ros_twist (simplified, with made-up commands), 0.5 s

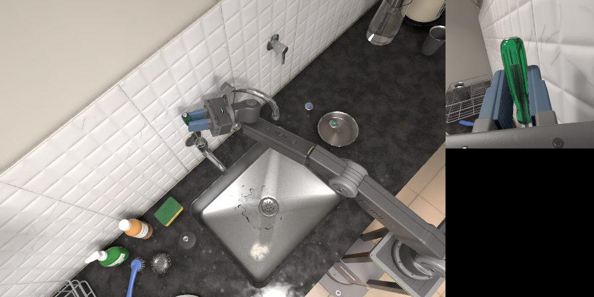R 686 238 1242, 36 87 33, 92 -39 0, 18. Camera 290 356 1914, 37 -17 -91, -67 -73 -14

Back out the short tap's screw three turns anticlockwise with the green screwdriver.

twist: {linear: {x: -0.003, y: -0.003, z: 0.020}, angular: {x: 0.00, y: -0.02, z: 0.02}}
gripper: {position: 0.000}
